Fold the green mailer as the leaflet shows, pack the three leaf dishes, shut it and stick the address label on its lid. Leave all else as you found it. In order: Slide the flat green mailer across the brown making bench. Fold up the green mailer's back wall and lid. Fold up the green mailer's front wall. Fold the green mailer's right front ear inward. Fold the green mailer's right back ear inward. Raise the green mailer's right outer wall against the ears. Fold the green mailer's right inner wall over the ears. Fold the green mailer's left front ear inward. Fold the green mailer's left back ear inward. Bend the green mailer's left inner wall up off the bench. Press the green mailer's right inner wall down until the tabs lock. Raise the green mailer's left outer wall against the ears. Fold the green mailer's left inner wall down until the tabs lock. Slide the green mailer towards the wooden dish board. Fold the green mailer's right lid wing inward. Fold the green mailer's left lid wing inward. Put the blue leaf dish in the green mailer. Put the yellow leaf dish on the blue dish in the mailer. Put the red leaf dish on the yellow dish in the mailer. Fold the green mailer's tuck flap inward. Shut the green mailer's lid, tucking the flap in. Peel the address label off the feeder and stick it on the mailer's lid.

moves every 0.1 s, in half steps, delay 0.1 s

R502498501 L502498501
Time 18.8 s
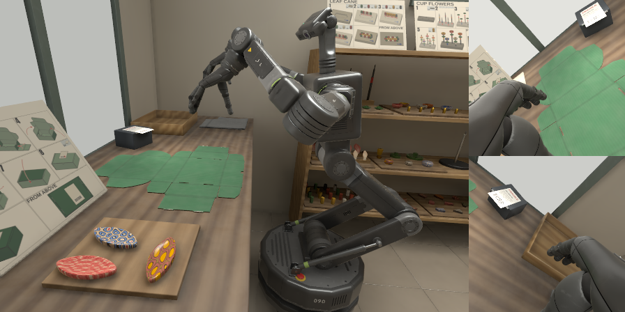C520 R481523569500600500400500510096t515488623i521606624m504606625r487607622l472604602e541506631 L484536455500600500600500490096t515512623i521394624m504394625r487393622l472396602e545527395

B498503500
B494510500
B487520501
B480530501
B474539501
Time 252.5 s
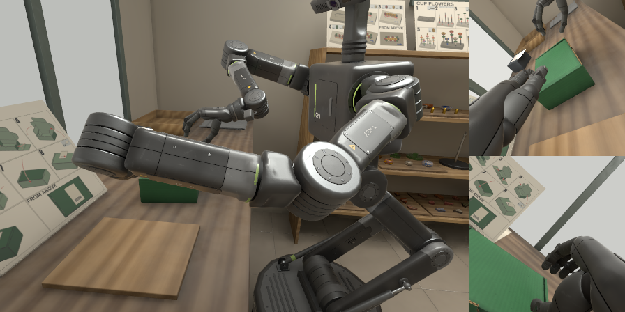C520 R469558451447585504415447498045t515517624i521577625m504578625r488578622l472581609e501495519 L457566370497596527514527405030t555396574i527357597m505346602r483355598l460377585e533539339

R439506595501518518500t501506500i500497500m500499500e512510556
R437502595501516518500t500502500i500498500m500498500r500498500l500498500e516506558
R436506596503516517500t500507499i500496499r500498500e515526564
R436504596503516517500t501515497i500491499m500495499r500497500l500498500e518550576
R436508598503518517500t500501500i500499500m500499500l500498500e519566574
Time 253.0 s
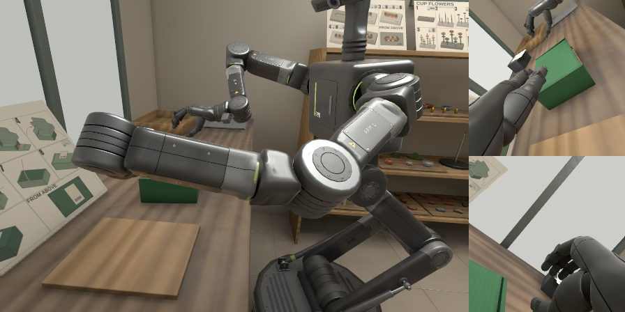C520 R454558474436576512424435509039t515521624i521574625m504575625r488576622l473578609e504496533 L457566370497596527514527405030t555396574i527357597m505346602r483355598l460377585e533539339

R436502598501518518500t500506499i500496499m500497499r500497500l500497500e524558572
R436504598501516518500t499493502i500502501m500499501e526556560
R436504596501516518500t500496501m500501500r500498500l500498500
R436504596502516519500t500502500i500498500m500499500
R437504595502516519500t500500501i500498500m500498500r500498500l500498500
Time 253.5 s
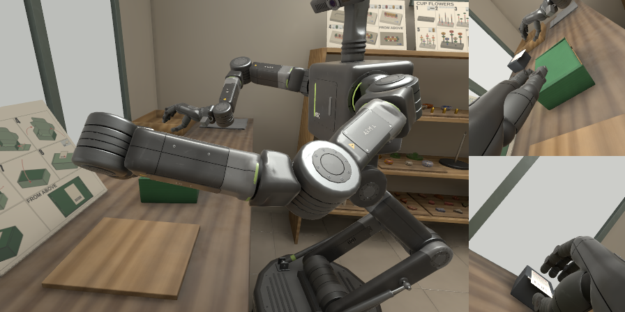C520 R438560498429567523435426517032t515524624i521571625m504573625r488572622l473574609e510510549 L457566370497596527514527405030t555396574i527357597m505346602r483355598l460377585e533539339

R437504595502516519500t500504500i500497500m500499500l500498500
R449502578501514516500t501511497i500493498m500496499e510530516
R474500543t500498500i500501500m500498500e507522510
hold
Ri500504501
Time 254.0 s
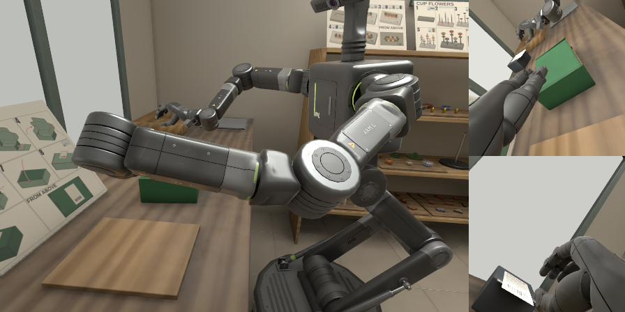C520 R425561517425557533447418523020t516532623i521565624m504569625r488570622l473572609e513516554 L457566370497596527514527405030t555396574i527357597m505346602r483355598l460377585e533539339

R503498499
hold
hold
hold
R504496500
hold
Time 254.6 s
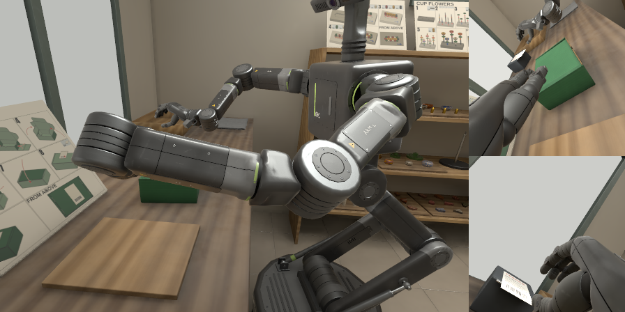C520 R425561517425557533448418523030t515524624i521569625m504569625r488570622l473572609e513516554 L457566370497596527514527405030t555396574i527357597m505346602r483355598l460377585e533539339

hold
hold
R481528507
R464556512t500501500r500499500l500499500
R451570517
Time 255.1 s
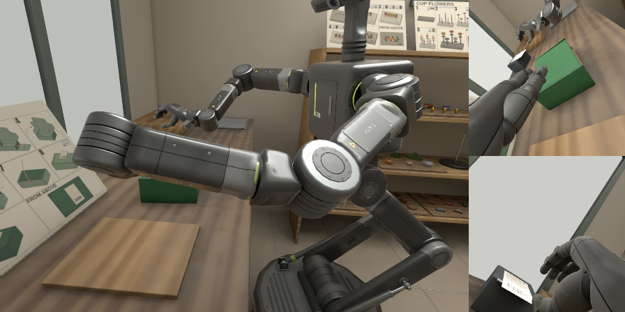C520 R423563518425557533448418523030t515524624i521569625m504569625r488570622l473572609e513517554 L457566370497596527514527405030t555396574i527357597m505346602r483355598l460377585e533539339

R450556519t500502500i500498500m500498500r500498500l500498500e480530467
R453536521t500505499m500499500
R458518520t500502500m500498500r500498500l500498500
R460508519t500505499i500498500
R461506518t501511497i500494498m500497499
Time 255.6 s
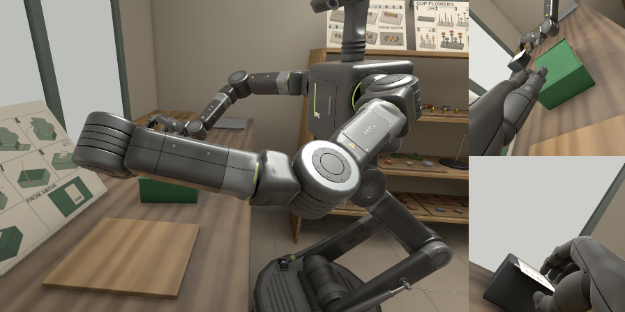C520 R412574522425557533448418523024t515528624i521567625m504568625r488567622l473570609e509524548 L457566370497596527514527405030t555396574i527357597m505346602r483355598l460377585e533539339

R475504511t500501500i500499500m500499500
R489498506t499495501
Rt499493502
Rt500499501i500499500m500498500r500497500l500498500
Rt500504500i500496500m500496500r500495500l500495500
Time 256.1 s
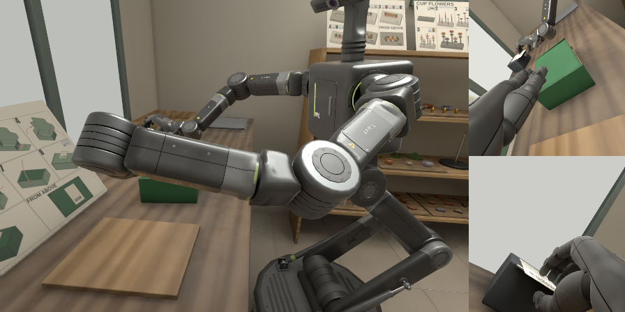C520 R407575524425557533448418523023t515528624i521566625m504566625r488567622l473569609e508525545 L457566370497596527514527405030t555396574i527357597m505346602r483355598l460377585e533539338

Rt500505500m500496500r500495500
Rt500504500i500496500m500496500r500495500l500495500
Rt500504500i500496500m500496500r500495500l500495500
Rt500504500i500496500m500495500r500495500l500496500
Rt500504500i500496500m500495500r500495500l500495500
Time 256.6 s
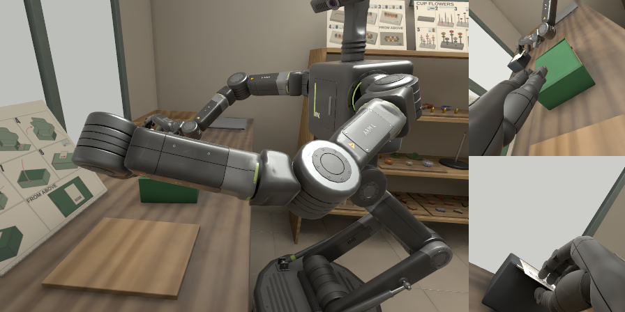C520 R407575524425557533448418523010t515535624i521560625m504560625r488559622l473561609e508525545 L457566370497596527514527405030t555396574i527357597m505346602r483355598l460377585e533539339

Rt500504500i500495500m500495500r500495500l500495500
Rt500504500i500495500m499500500r500495500l500495500
Rt500504500m500501500r500496500l500495500
Rt501508497i500496498m500497498r500498499
Rt503524489i499487494m501492497r500496498
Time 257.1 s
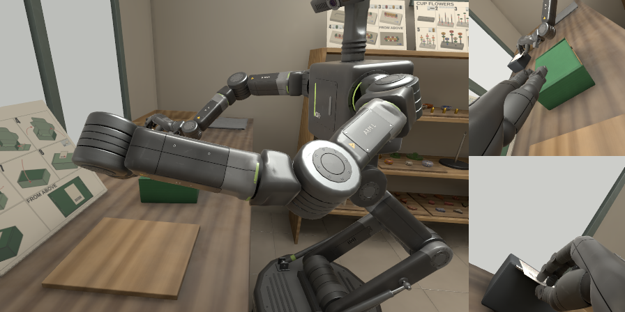C520 R407575524425557533448418522003t515538625i521556626m504557625r488553622l473554609e508525545 L457566370497596527514527405030t555396574i527357597m505346602r483355598l460377585e533539339

Rt505537479i498479490m501488495r501493497l500499500
Rt506538476i498478488m501487494r501493497
Rt505535478i498478488r501492496
Rm500487494l500499500
R503508499497500497500t505534479
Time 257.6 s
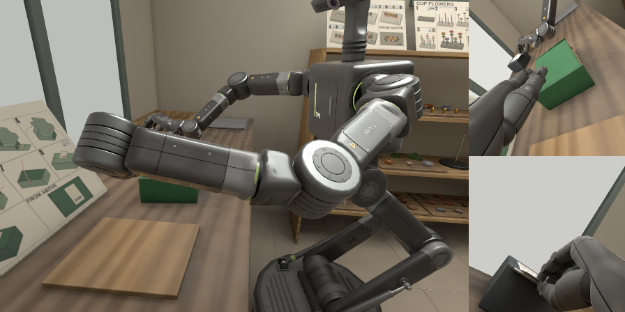C520 R407574524424556533449417522000t516544622i521554625m504556625r487553622l473552609e508525545 L457566370497596527514527405030t555396574i527357597m505346602r483355598l460377585e533539339

hold
hold
R509494500
R514476498i499478489m503486493r502491496
R523458493e506470516
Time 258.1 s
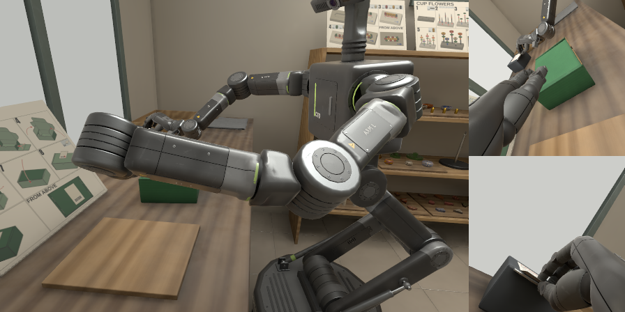C520 R407573524424557533448418522000t515544622i520554625m502555625r487553622l473552609e508525546 L457566370497596527514527405030t555396574i527357597m505346602r483355598l460377585e533539339

R534444487
R538438484t504533480i498477488m499490494r501495498
R543432482t503530482i498475487m499488493r500501501
R551424479e517460525
R560418474e518456523
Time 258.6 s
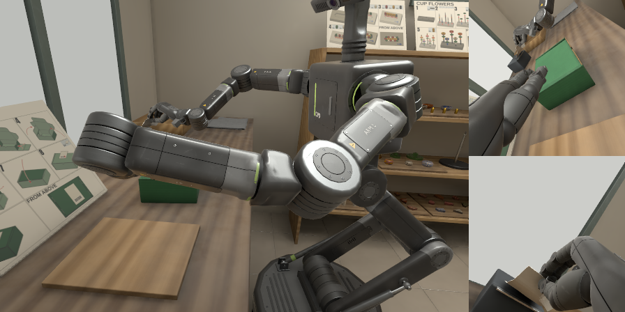C520 R415560520425558533447418523000t516546621i521555625m506554625r489546619l473552609e511517551 L457566370497596527514527405030t555396574i527357597m505346602r483355598l460377585e533539338

R566418455500498500500e513458515
R569428435501494498500e506464505
R560452411499488497500t503529483m498486492r500499500e491476485
R551476393500482496500e479486469 L502498501
R545494382498478495500e470492455
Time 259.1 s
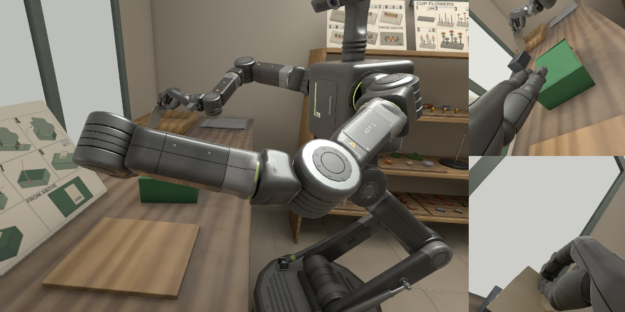C520 R430545506424559529445419520000t517546622i521554625m509554625r488546619l473552609e514508554 L457566370497596527514527405030t555396574i527357597m505346602r483355598l460377585e533539339

R544498379499478493500e468494450
R545500382499478493500e467496441
R544496384500480496500t503529483m496485491r500499500e468498439
R544498384498478495500e469500433
R542500383498478495500e470502431
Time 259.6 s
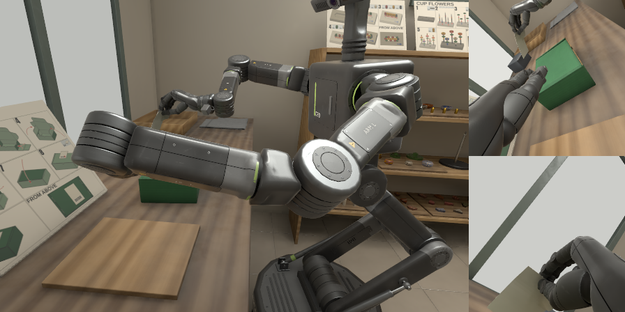C520 R439544477423562515439422511000t516546622i521555625m505554625r488545619l473552609e506507542 L457566370497596527514527405030t555396574i527357597m505346602r483355598l460377585e533539339

R543498381498478495500m502488493r500501500e471500423
R542498383498480495500e474502422
R544498384499480493500e478502422
R541498389498480495500t503528484m499486492r500499500e482504428
R529498425499484497500e490502449
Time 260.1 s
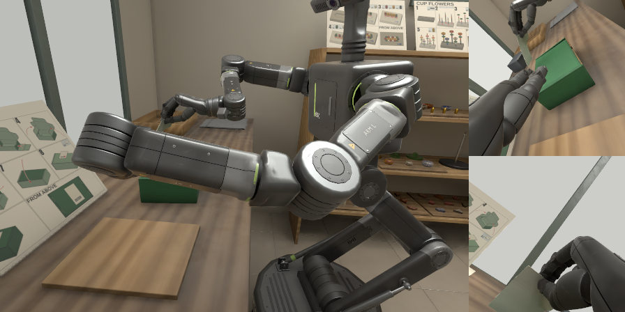C520 R449545448425566501434425501000t517546622i521555625m506554625r488546619l473552609e500507525 L457566370497596527514527405030t555396574i527357597m505346602r483355598l460377585e533539339

hold
R503498499500498500500m504489494r500501500
hold
Rm503488493
Rt502528484m501487491r500499500
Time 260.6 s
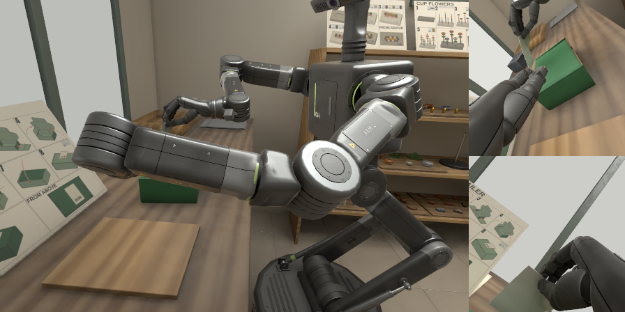C520 R451545441426567497433426498000t517546622i521555625m505554625r488546620l473552609e498507519 L457566371497596527514527405030t555396574i527357597m505346602r483355598l460377585e533539339

R502500501501502498500 L501500507
R505514498508510497500m498486491 L499510546
R513530495515516496500 L494522590
R520542494513514495500r500502501 L493530618
R525542498508506493500i498475486m503488493 L494528616e488528527
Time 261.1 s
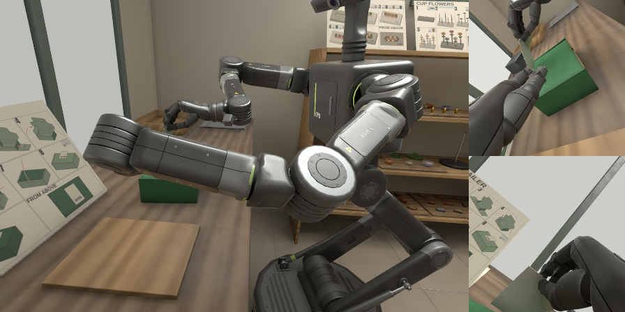C520 R453549441427568506432427497000t516546622i521555625m501553624r488545620l473552609e498508515 L456569380497596527514527405030t555396574i527357597m505346602r483355598l460377585e533542340

R530540502502502490500 L497518580
R531536505500500489500r500499499e499516493 L501504538
R534536502500500489500m500487493
R532534501500500489500i498476487m499487492
R531536503501500487500r500499500
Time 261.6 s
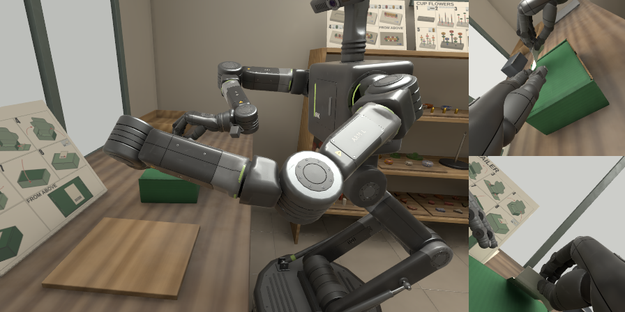C520 R460559441433574509426433497000t516545622i521554625m504553624r488546619l473552609e497513511 L456572393497596527514527405030t555396574i527357597m505346602r483355598l460377585e531545344

R529538504499500487500m502488493 L501500507
R526540505500500485500 L500504539
R523538504500500485500t502528484i498475486r500501500e501516498 L497510573
R514524502500500489500m498487492r500502501 L497512598
L497516598
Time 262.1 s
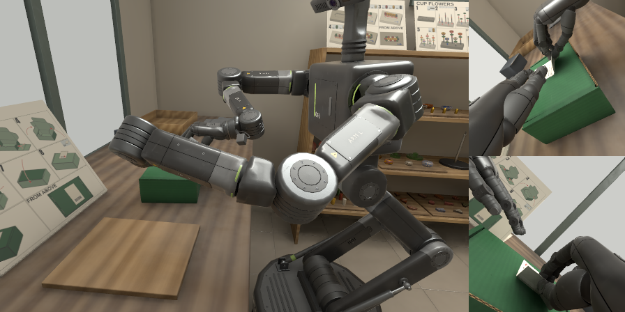C520 R466568441441581509419441497000t517545622i522554625m508553624r488546620l473552609e497519511 L455574402497596527514527405030t555396574i527357597m505346602r483355598l460377585e530547346

Ri497476487m496486492r500497499 L500530583
Rr500498499 L500546564
L501552536
Rm497485491r500501500 L500548515
L501546503
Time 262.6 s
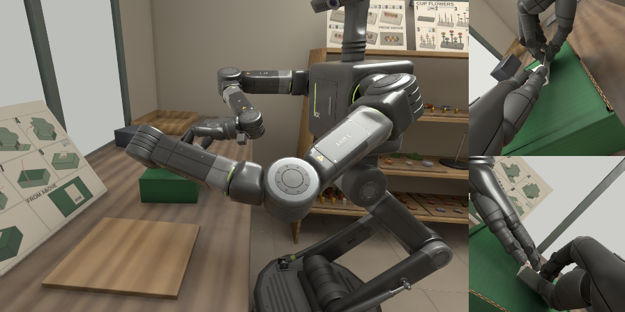C520 R466568441442581509419442497000t517545622i522554625m508553624r488546620l473552609e497519510 L455583417497596527514527405030t555396574i527357597m505346602r483355598l460377585e527552354

Rt501527485i497475486m498486492r500499499 L502544501
Rm502488494r501497498 L503532499
hold
Rm498485491r501497499 L504518502i500502503r499504505
Rm499486492 Lr499505506l500501501
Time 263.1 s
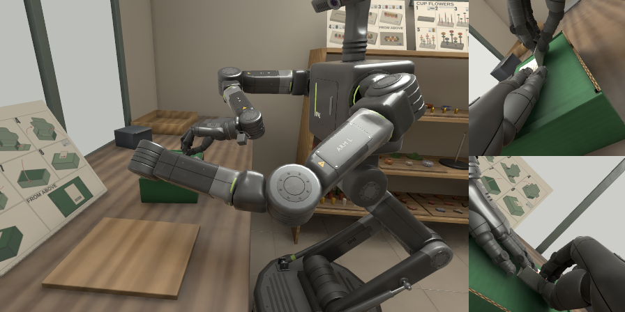C520 R466568441442581509419442497000t517545622i522554625m505554624r488547620l473552609e497519510 L454588417495595530513531406033t555396574i527353593m505342596r483351593l460377584e529556355

Li500504505m499505507r499506506
L504504502i500505506m499506507r499506507l500501502
L505484502i500505506m499507508e493480492
Rt500527485m497485491 L505474489i500506507m500509510r499505506
L505472465m500507508r500505506
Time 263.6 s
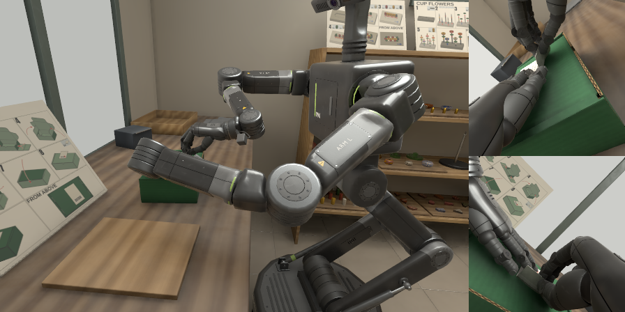C520 R466568441442581509419442497000t517545622i522554625m508553624r488546620l473552609e497519511 L455586418496595530513530406030t555396574i526356597m504346600r482355597l460377586e529555355

L506478439m500506506l500499499
Rm499486492r500497498 L507488426i500498498r501499499
R501498503501500503500 L507506437i500497497m500502502r501497497
R495482502499500506500 L504524462m500496497l500501500
R488466503500500511500 L502528486m501498498
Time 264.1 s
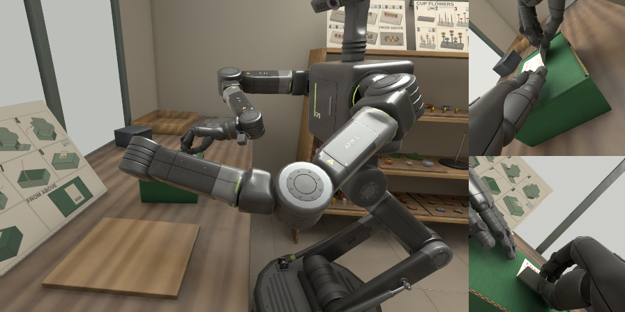C520 R466568441441581509419441497000t517545622i522554625m506553624r488546620l473552609e497519510 L456585404496596527514528405028t555396574i527357598m504350605r482356598l460377585e531552349

R479454503498500514500 L502520496m500499499
R475456502500500515500i497476487r500501501 Li500500499m500501501r499499499
R471460500499500513500e501476498 Lm500503504
R471460500500500511500 Li500501502
R471460500500500511500t501528485r500502501 Li500501502r500502502
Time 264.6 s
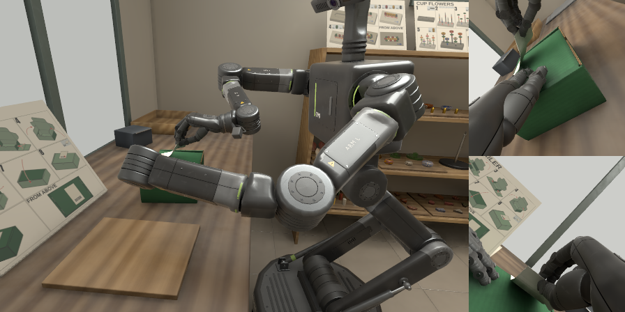C520 R460559441434574509425433497000t517545622i522554625m506553624r488545619l473552609e497514511 L455587403496596528513529405032t555396574i527355594m505343598r482352594l460378585e532553349

R473458501500500511500 Li500503503
R473458501500500511500 Li500504504m499505506r499502502
R479456502500500511500m499487492r500499499 Li500502502m499505506r499504503
R484454501500500511500e503474503 Li499505505m499505506r500504504
R490462502499500508500 Lm499506506
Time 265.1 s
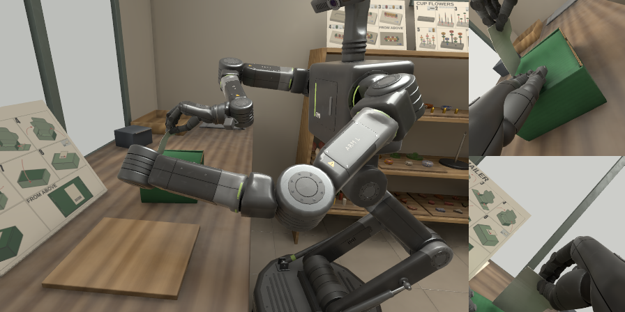C520 R453549441427568509431427497000t517544623i522554625m508553624r488546619l473552609e497510512 L455587403496596529513529405031t555396574i527357597m505344600r482354596l460378585e531553349

R495478502t501529484m497485491 Li500501499m499506506r500501502
Li500500498m499506506r500502502
Li500500498r500502503
Rm500489493 Li500500498m500506507r500503504
R502500501500498500500 Li500500497r500504504
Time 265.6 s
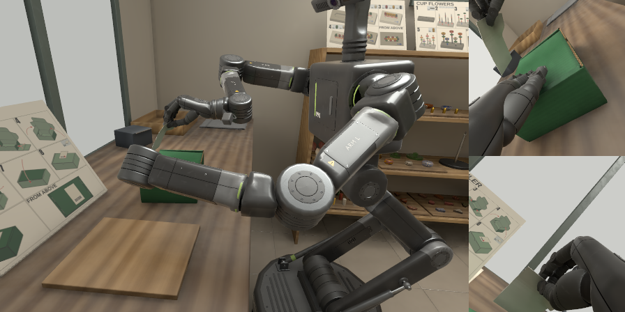C520 R452545441426566508433426498000t516544623i522553625m504552624r488545619l473552609e498507512 L455587403496596529513530405030t555396574i527357598m504346600r482355597l460378585e531553349

R510510502498486499500m501490494 Li500499496m500507507r500503503
R517520506495472496500 Li500501498m499507508
R525532507494470493500m502491495 Lr501504504
R527536508497478492500e505508537 Li500501502m499508509
R529540504498490490500e501512513 Li500500502
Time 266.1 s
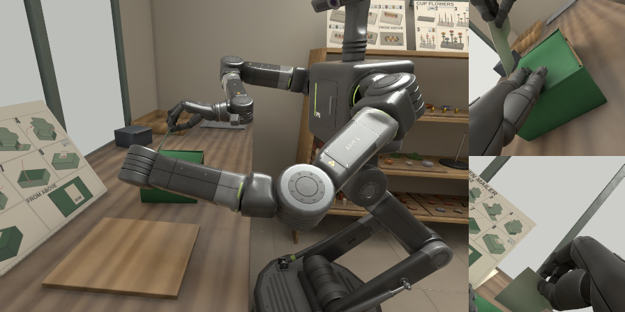C520 R455549441427569496432427489000t516544623i522553625m503553624r488545619l473552609e498508519 L455587403496596529513529405030t555396574i527357595m504345600r482355597l460378585e532553349

R530540502500496489500i497476486m502489494 Li500501503r500504505
R530542501501500487500 Li500501502m499508509
R530542502501500487500 L503504503m499509509
R528542502499500487500i497476487m499487492 L503484512i500500501
R525542503499500487500e500518496 L500464529i500500501
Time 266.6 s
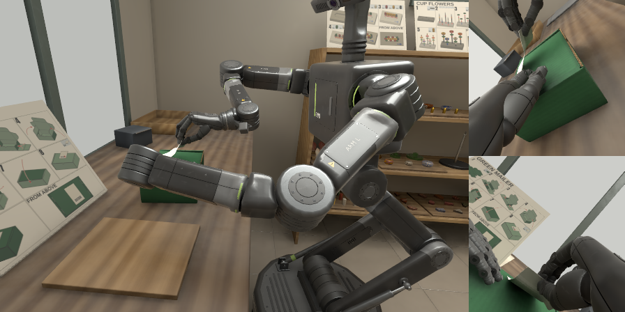C520 R462560441434575494426434487000t516544623i522553625m506553624r488545619l473552609e498512521 L455586403496596529513530405029t555396574i527357597m504347602r482356598l460378585e532553349

R523542502500500485500 L500464559i500499499r501502502
R523540504501500483500 L498478582m500504504r500498498
R516530503 L501506575m501495495r500497496
L499528546m501493493r500497497
L500544520m501493493r500498498e500516511
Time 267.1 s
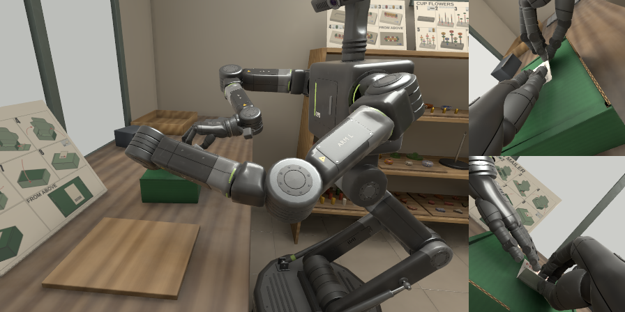C520 R467568441442581494420442487000t516545622i522554625m505553623r488547620l473552609e498516520 L455583416497596527514527405027t555396574i527356597m504352607r482357599l460378585e528552353

Rt501528485i497475486m500488494r501496498 L501546507m500497497e504514506
R504506502 L504534502
Li500502502
Lm499504505l500499500
Li500504505m499506507r500504505
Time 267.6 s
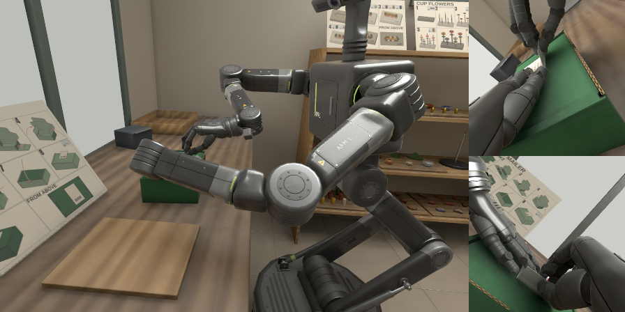C520 R467568441442581494420442487000t516545623i522554625m504553624r488548620l473552609e498517520 L455588418495595530513531406033t555396574i527354593m505342596r482352593l460377584e529555355

Rm501489494r501494497 Li500504504m499505507r501505506l501501501
R499498502500500500500 Li500504505m499508510l500501500
Li500504505m499507508r501506507l500499499
R499500502 L503516499m499509511r501507508l500500501
Rt501528484m501490495 Li500505506m498509511r501507508
